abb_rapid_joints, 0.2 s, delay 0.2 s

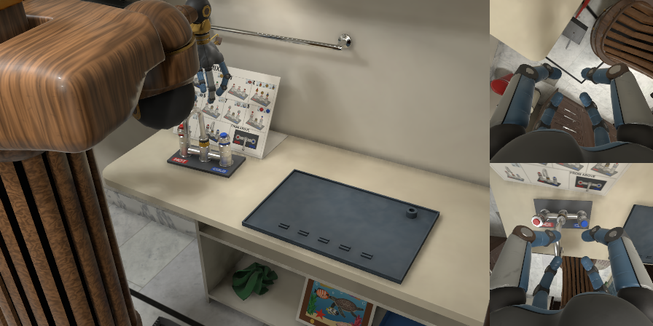R joints -61 80 83 79 -78 -94 120, 744 46 287, 0 1 -100, -73 -68 -1, 66, tips 0 -41 179, 41 0 179, 0 44 179, -43 0 178. L joints 76 77 -96 142 77 -97 140, 436 300 275, 0 0 -100, -26 -96 0, 60, tips 0 40 179, 39 0 179, 0 -40 179, -40 0 179. Torso joints 408. Base. Camera -692 -786 1067, 75 37 -54, 40 -91 -6
T_ROB_R: MoveAbsJ [-60.5,79.6,83.3,78.7,-77.8,-94.3,120.1], vmax, fine, tool0;
T_ROB_R: g_MoveTo 66.0;
T_ROB_R: Set_thumb [0.0,-41.2,178.6];
T_ROB_R: Set_index [40.6,-0.1,179.3];
T_ROB_R: Set_middle [0.2,44.4,178.6];
T_ROB_R: Set_ring [-43.1,0.0,178.4];
T_ROB_L: MoveAbsJ [76.1,76.8,-95.6,141.9,77.0,-97.0,140.3], vmax, fine, tool0;
T_ROB_L: g_MoveTo 60.1;
T_ROB_L: Set_thumb [0.0,39.8,178.8];
T_ROB_L: Set_index [39.4,0.0,178.7];
T_ROB_L: Set_middle [0.0,-39.8,178.8];
T_ROB_L: Set_ring [-39.6,0.0,178.6];
Set_torso [408.1];
Set_base [0.0,0.0,0.0];

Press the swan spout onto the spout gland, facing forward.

T_ROB_R: MoveAbsJ [-60.6,78.8,83.9,86.7,-78.4,-95.4,112.2], vmax, fine, tool0;
T_ROB_R: g_MoveTo 64.0;
T_ROB_R: Set_thumb [0.0,-41.6,178.4];
T_ROB_R: Set_index [41.4,-0.3,179.4];
T_ROB_R: Set_middle [0.2,42.0,178.8];
T_ROB_R: Set_ring [-42.0,0.0,178.7];
T_ROB_L: MoveAbsJ [76.2,76.8,-95.7,141.8,76.9,-97.0,140.2], vmax, fine, tool0;
T_ROB_L: g_MoveTo 59.8;
T_ROB_L: Set_index [39.7,0.0,178.8];
T_ROB_L: Set_middle [0.0,-39.9,178.5];
T_ROB_L: Set_ring [-39.9,0.0,178.8];
Set_base [0.1,0.0,0.0];
